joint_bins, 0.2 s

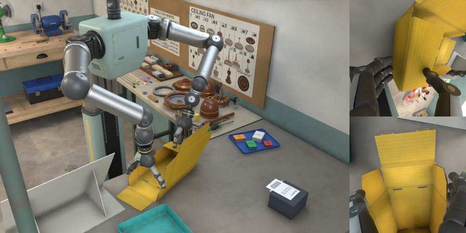R joints 88 46 -122 101 -57 -6 -37, 471 -282 867, -2 1 -100, -100 1 2, 126, tips 0 -97 130, 23 89 137, 0 91 136, -23 92 135. L joints 77 33 -114 107 -32 -9 -111, 442 -4 882, 5 -52 -85, 8 -85 52, 66, tips 0 43 145, 23 -40 147, 0 -41 147, -23 -41 147. Torso joints 842. Base. Camera 1298 -1147 1834, -53 69 -48, 79 61 0

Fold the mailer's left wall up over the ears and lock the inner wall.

129 129 128 129 127 128 129 255 128 123 124 128 127 129 128 127 128 128 130 127 128 128 128 128 128 128 128 130 128 128 127 128 128 128 128 128 128 128 128 128 128 128 128 128
